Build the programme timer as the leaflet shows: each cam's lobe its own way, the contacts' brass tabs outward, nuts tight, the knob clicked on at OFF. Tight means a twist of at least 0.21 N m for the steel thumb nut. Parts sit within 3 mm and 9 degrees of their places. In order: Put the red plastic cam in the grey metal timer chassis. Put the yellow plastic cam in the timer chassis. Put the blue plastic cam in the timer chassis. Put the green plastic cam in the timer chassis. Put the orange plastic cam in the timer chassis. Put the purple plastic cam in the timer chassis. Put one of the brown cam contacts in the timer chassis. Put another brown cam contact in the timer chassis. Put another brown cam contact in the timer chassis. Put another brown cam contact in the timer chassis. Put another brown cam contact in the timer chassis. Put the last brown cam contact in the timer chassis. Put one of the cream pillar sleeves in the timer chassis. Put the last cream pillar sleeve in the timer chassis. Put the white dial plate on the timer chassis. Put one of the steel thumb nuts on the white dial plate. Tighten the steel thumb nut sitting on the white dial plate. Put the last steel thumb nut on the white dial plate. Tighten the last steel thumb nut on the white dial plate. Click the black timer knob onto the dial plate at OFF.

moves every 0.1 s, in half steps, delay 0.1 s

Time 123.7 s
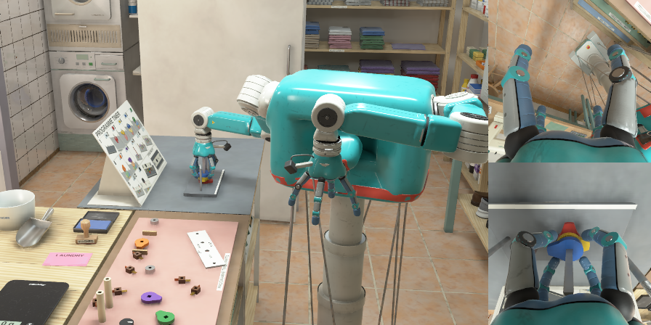C521 R462710780500600500423500436052t500467623i532500623m500533623r467500623e525655744 L542641557500600500406500535126t500573623i573500623m500427623r427500623e612598550

R500466500
R502436501
R502402501e506468518
R498386490500498500500t500498500i502500500m500502500r498500500
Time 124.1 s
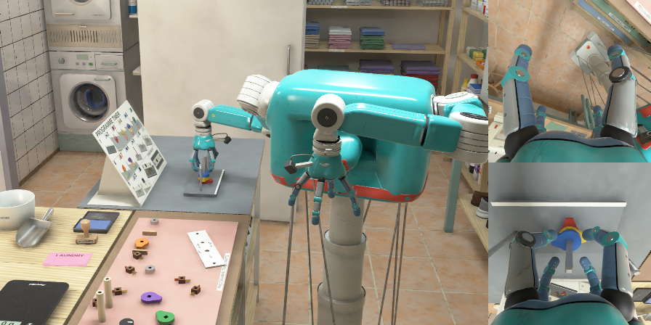C521 R462701780500600500423500436053t500467623i534500623m500533623r467500623e526652746 L542641557500600500406500535126t500573623i573500623m500427623r427500623e612598550

R486412449500488500500
R474452404498478499500
R466486379498470499500
R466502374498466499500
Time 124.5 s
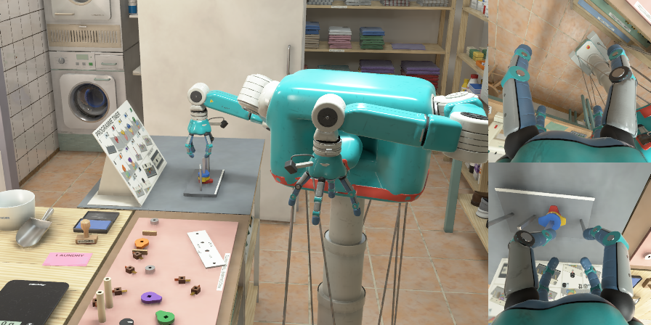C521 R458685766500600501431501428057t500465623i535500623m500535623r465500623e526648748 L542641557500600500406500535126t500573623i573500623m500427623r427500623e612598550

R466508374497464500500e472534487
R466508374499462502500e462536486
R466506374500462500500e451530490
R469506373498460499500e442506506
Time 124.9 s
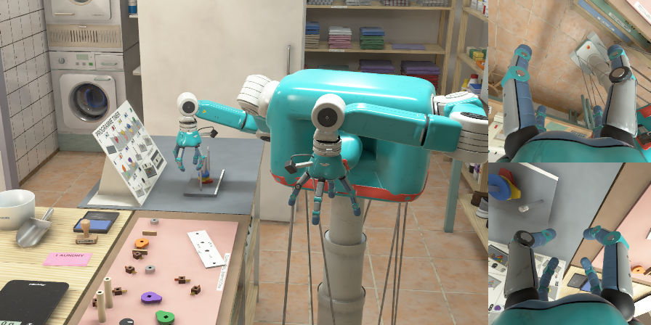C521 R450687738500600501453501412057t500465623i535500623m500535623r465500623e520654746 L542641557500600500406500535126t500573623i573500623m500427623r427500623e612598550

R470506375497456500500e433498508
R473504374497454500500e418490509
R473504372499454502500e403486506
R477506373500454500500e392484497
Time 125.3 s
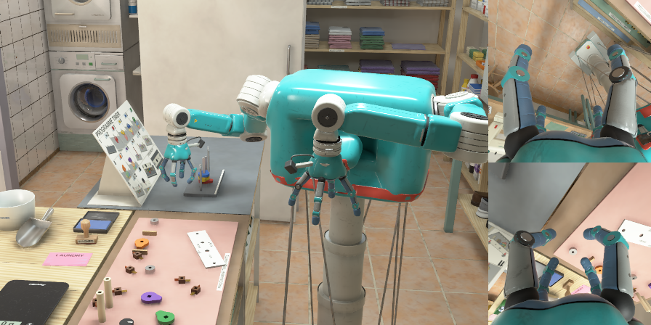C521 R443689710500600500485500401057t500465623i535500623m500535623r465500623e505655747 L542641557500600500406500535126t500573623i573500623m500427623r427500623e612598550

R481504371498452499500e378480485
R486504372498452499500e373478473
R491504372497452500500e372476456
R497504371497450500500e371470442
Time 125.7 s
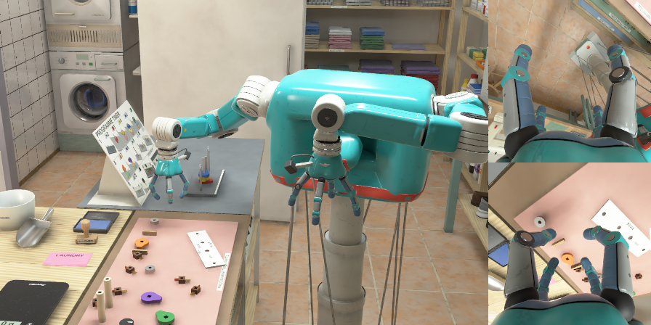C521 R439691681500600501521501402057t500465623i535500623m500535623r465500623e479650744 L542641557500600500406500535126t500573623i573500623m500427623r427500623e612598550

R501504372498450499500e376474423
R504504372498452499500e392492402
R507504372500452500500e409508391
R511504373500452500500e427516379
